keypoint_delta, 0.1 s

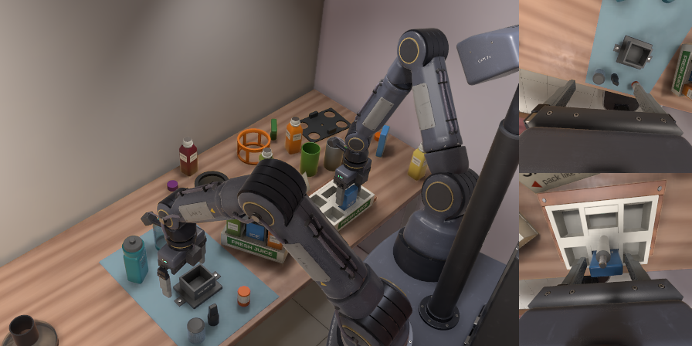R 307 1245 1243, 0 100 0, 72 0 70, 72. L -135 1130 852, 0 100 0, 57 0 82, 110. Base. Camera 2092, 2 68 73, 100 -4 0

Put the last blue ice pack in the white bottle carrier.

R500499500 L500500500500500500500500500
